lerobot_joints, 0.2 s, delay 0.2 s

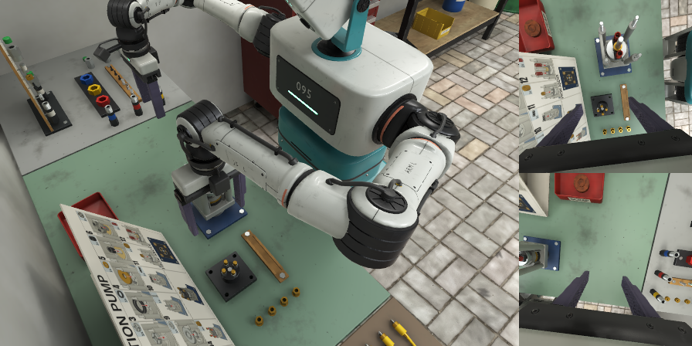R joints 119 75 -102 114 -77 101 -142, 377 -361 192, 0 0 -100, 4 -100 0, 77. L joints 109 23 -95 101 108 -89 -10, 413 52 182, 0 -1 -100, -100 -4 0, 108. Torso joints 340. Base. Camera 574 458 815, -36 -54 -76, -82 57 -1
{"right_j1.pos": 118.6, "right_j2.pos": 74.9, "right_j3.pos": -102.1, "right_j4.pos": 114.5, "right_j5.pos": -76.8, "right_j6.pos": 100.9, "right_j7.pos": -142.3, "right_grip.pos": 60, "left_j1.pos": 109.2, "left_j2.pos": 22.7, "left_j3.pos": -95.2, "left_j4.pos": 100.9, "left_j5.pos": 107.8, "left_j6.pos": -88.5, "left_j7.pos": -10.3, "left_grip.pos": 84, "t1.pos": 340.4, "forward.pos": 0.0, "left.pos": 0.0, "turn_left.pos": 0.0}

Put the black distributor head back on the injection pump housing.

{"right_j1.pos": 118.6, "right_j2.pos": 74.9, "right_j3.pos": -102.1, "right_j4.pos": 114.5, "right_j5.pos": -76.8, "right_j6.pos": 101.0, "right_j7.pos": -142.3, "right_grip.pos": 60, "left_j1.pos": 101.1, "left_j2.pos": 31.5, "left_j3.pos": -100.8, "left_j4.pos": 104.7, "left_j5.pos": 98.0, "left_j6.pos": -82.8, "left_j7.pos": -15.8, "left_grip.pos": 84, "t1.pos": 340.4, "forward.pos": -0.1, "left.pos": 0.0, "turn_left.pos": 0.0}
